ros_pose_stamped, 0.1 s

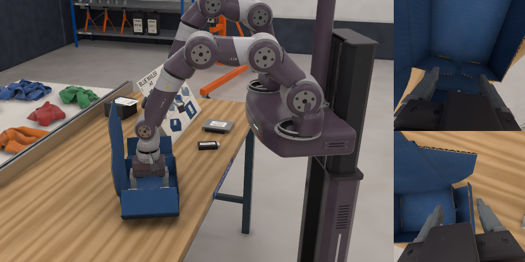R 499 -163 179, 46 3 -89, 8 -100 0, 70. L 485 125 92, 0 1 -100, -100 1 0, 83. Base. Camera 466 1298 821, -10 -91 -41, -99 11 -1
right_pose: {position: {x: 0.4995, y: -0.1632, z: 0.1785}, orientation: {x: -0.970, y: -0.038, z: -0.238, w: 0.007}}
right_gripper: {position: 0.0703}
left_pose: {position: {x: 0.4846, y: 0.1254, z: 0.0916}, orientation: {x: -0.703, y: 0.711, z: 0.001, w: 0.003}}
left_gripper: {position: 0.0832}
base: {forward: 0.0000, left: 0.0000, turn_left: 0.000}

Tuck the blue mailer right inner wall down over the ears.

right_pose: {position: {x: 0.4940, y: -0.1987, z: 0.1828}, orientation: {x: -0.964, y: -0.023, z: -0.266, w: 0.013}}
right_gripper: {position: 0.0800}
left_pose: {position: {x: 0.4831, y: 0.1255, z: 0.0829}, orientation: {x: -0.703, y: 0.711, z: 0.004, w: 0.000}}
left_gripper: {position: 0.0840}
base: {forward: -0.0001, left: 0.0000, turn_left: 0.000}
